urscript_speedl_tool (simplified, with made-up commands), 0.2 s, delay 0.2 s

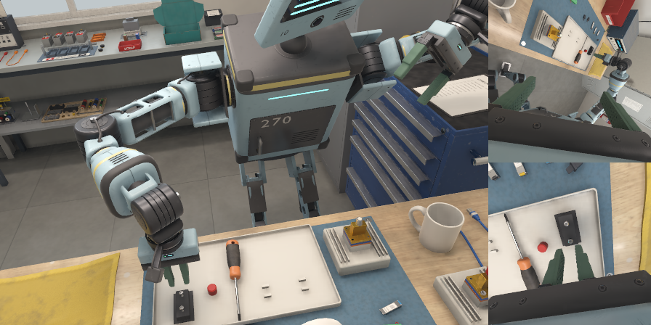R -186 661 468, 0 100 0, -99 0 -16, 20. L 332 376 718, -64 71 -29, -64 -70 -30, 110. Base. Camera 740, -4 61 79, 100 7 0

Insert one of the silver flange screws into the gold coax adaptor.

right: speedl(in_tool([0.000, 0.001, 0.005, 0.00, 0.00, 0.00]), a=5)
right: rq_move(209)
left: speedl(in_tool([0.000, 0.000, 0.000, 0.00, 0.00, 0.00]), a=5)
left: rq_move(0)
set_base([0.000, 0.000, 0.00])
